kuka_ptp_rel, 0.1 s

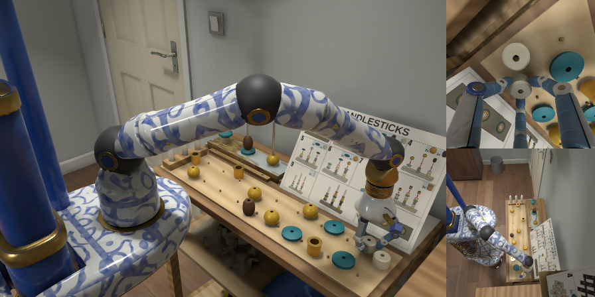R joints 60 61 27 70 -29 56 -144, 473 -411 34, 0 0 -100, -42 91 0, 32, tips 0 -24 146, 21 12 147, -21 12 147. Torso joints 501. Base. Camera -252 -702 688, 58 66 -47, 74 -67 -4

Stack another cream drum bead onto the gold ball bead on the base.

PTP_REL {A1 0.02, A2 -0.51, A3 0.12, A4 0.21, A5 0.14, A6 0.30, A7 0.05}
GRIP(16.9)
